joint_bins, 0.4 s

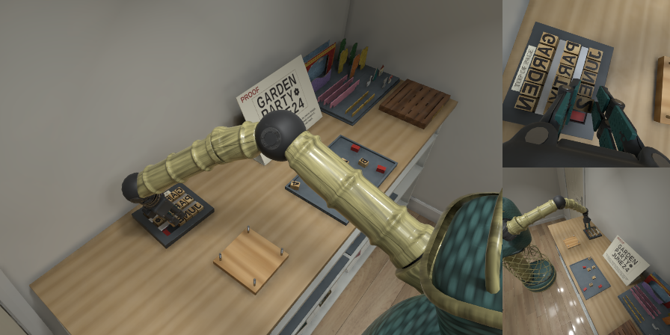R joints 111 -1 30 67 -58 -69 136, 904 -71 80, 1 -42 -91, -100 -3 0, 31. Torso joints 697. Base. Camera 124 343 1149, 50 -50 -71, -70 -71 1

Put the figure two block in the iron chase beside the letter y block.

125 127 126 128 126 133 128 53 128 128 128 128
